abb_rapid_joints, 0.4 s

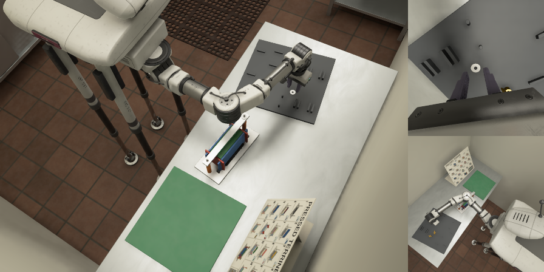R joints 14 98 -91 91 98 -89 -7, 716 286 51, 1 -1 -100, -99 12 -1, 33. Torso joints 627. Base. Camera 964 -615 1416, -30 33 -89, 85 53 -9
MoveAbsJ [14.2,98.4,-91.5,90.5,97.9,-88.7,-6.8], vmax, fine, tool0;
g_MoveTo 32.8;
Set_torso [627.2];
Set_base [0.0,0.0,0.0];

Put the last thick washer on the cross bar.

MoveAbsJ [14.3,96.4,-93.9,91.0,95.9,-86.3,-6.5], vmax, fine, tool0;
Set_base [-0.1,0.0,0.0];
